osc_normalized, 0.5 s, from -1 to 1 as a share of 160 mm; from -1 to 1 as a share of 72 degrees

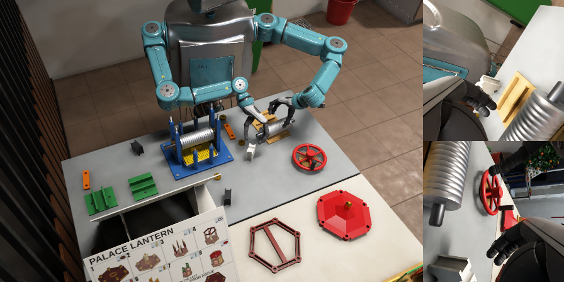R 504 126 98, 55 -27 -79, 44 90 0, 42, tips 15 19 124, 21 75 125, 4 75 126. L 402 254 96, 13 -32 -94, 93 37 0, 73, tips 15 -3 124, 21 -91 125, 4 -91 126. Base. Camera 1457 -159 1246, -64 8 -76, 12 99 0

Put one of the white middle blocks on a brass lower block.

[-0.011, -0.013, -0.292, 0.000, 0.004, -0.006, 0.14, 0.000, 0.000, 0.000, 0.000, 0.000, 0.000, 0.000, 0.000, 0.000, 0.000, 0.000, 0.000, 0.000, 0.000, 0.000, -0.53, 0.000, 0.000, 0.000, 0.000, 0.000, 0.000, 0.000, 0.000, 0.000, 0.000, 0.000, 0.000]
